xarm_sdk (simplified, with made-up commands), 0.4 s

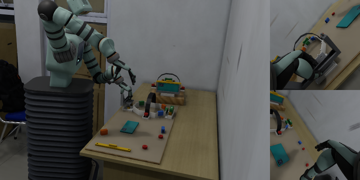R 391 -402 305, 0 0 -100, 100 0 0, 81, tips 13 -10 103, 18 89 104, 3 90 105. L 403 0 70, 2 2 -100, -96 27 -2, 13, tips 12 -26 104, 17 -51 105, 4 -52 106. Base. Camera 430 -1714 685, 2 95 -30, 100 0 6
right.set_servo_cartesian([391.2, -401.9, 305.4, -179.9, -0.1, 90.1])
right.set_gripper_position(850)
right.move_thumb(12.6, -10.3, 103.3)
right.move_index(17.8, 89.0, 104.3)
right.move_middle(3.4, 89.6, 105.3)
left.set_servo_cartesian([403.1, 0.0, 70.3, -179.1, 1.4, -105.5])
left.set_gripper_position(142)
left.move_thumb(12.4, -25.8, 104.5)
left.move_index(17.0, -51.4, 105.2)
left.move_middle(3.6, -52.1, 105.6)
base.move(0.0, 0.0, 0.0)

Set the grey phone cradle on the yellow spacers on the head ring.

left.set_servo_cartesian([403.2, 0.4, 55.9, -179.1, 1.4, -105.4])
left.set_gripper_position(3)
left.move_thumb(14.0, -38.3, 100.8)
left.move_index(17.4, -44.4, 103.4)
left.move_middle(3.8, -47.6, 104.1)
